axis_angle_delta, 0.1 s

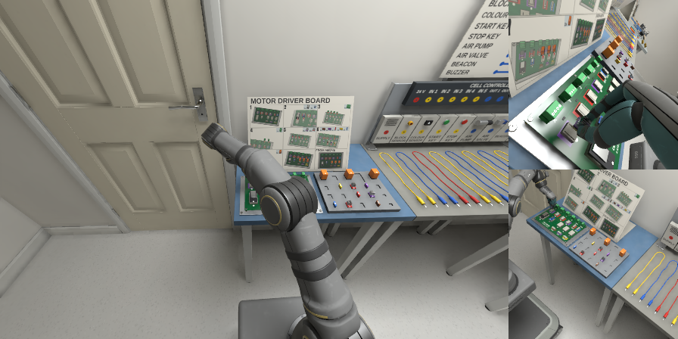R 521 131 60, -1 -2 -100, -3 -100 2, 2, tips 14 29 104, 14 49 105, 6 38 52. Base. Camera 24 155 549, 74 -5 -67, -6 -100 0

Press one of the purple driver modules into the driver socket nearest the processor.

position: 0.0 0.2 -0.8; rotation: 0.88 -0.48 -0.05 0.3; gripper: 0.0; thumb: 0.1 1.1 -0.3; index: 0.1 -1.0 -0.4; middle: 0.0 0.0 0.0
base: 0.0 0.0 0.0
